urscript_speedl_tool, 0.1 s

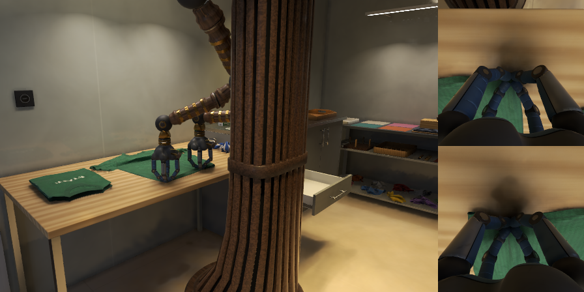R -107 504 1676, 0 100 0, -100 0 -2, 5, tips 0 -13 173, 10 -3 172, -1 12 172, -13 1 172. L -263 505 1467, 0 100 0, 2 0 -100, 7, tips 0 13 173, 12 0 172, 0 -14 173, -13 0 172. Base. Camera 1319, 0 22 98, 100 0 0

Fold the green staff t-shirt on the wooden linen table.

speedl(in_tool([0.000, 0.000, 0.000, 0.00, 0.00, 0.00]), a=5) # right
rq_move(255) # right
set_thumb([0.000, 0.000, 0.000]) # right
set_index([0.000, 0.000, 0.000]) # right
set_middle([0.000, 0.000, 0.000]) # right
set_ring([0.000, 0.000, 0.000]) # right
speedl(in_tool([-0.003, -0.001, -0.012, 0.00, 0.00, 0.00]), a=5) # left
rq_move(255) # left
set_thumb([0.000, 0.000, 0.000]) # left
set_index([0.000, 0.000, 0.000]) # left
set_middle([0.000, 0.000, 0.000]) # left
set_ring([0.000, 0.000, 0.000]) # left
set_base([0.000, 0.000, 0.00])
